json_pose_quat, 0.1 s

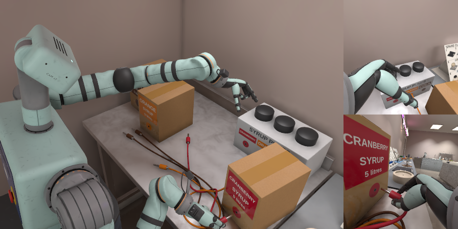R 408 -333 52, 64 -25 -73, -11 -97 23, 6, tips 14 25 104, 14 51 105, 5 38 53. L 671 -156 282, 4 -68 -73, -100 -7 1, 54, tips 13 6 105, 13 -84 105, 5 -37 62. Base. Camera -1 -650 828, 47 65 -60, 81 -59 0
{"right": {"position": [0.408, -0.333, 0.052], "rotation": [0.128, 0.929, -0.011, 0.346], "gripper": 0.006, "thumb": [0.014, 0.025, 0.104], "index": [0.014, 0.051, 0.105], "middle": [0.005, 0.038, 0.053]}, "left": {"position": [0.671, -0.156, 0.282], "rotation": [0.251, 0.681, -0.635, 0.265], "gripper": 0.054, "thumb": [0.013, 0.006, 0.105], "index": [0.013, -0.084, 0.105], "middle": [0.005, -0.037, 0.062]}, "base": [0.000, 0.000, 0.000]}

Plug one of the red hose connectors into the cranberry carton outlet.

{"right": {"position": [0.410, -0.331, 0.052], "rotation": [0.121, 0.941, 0.003, 0.315], "gripper": 0.000, "thumb": [0.013, 0.037, 0.101], "index": [0.015, 0.039, 0.102]}, "left": {"index": [0.013, -0.085, 0.105]}}
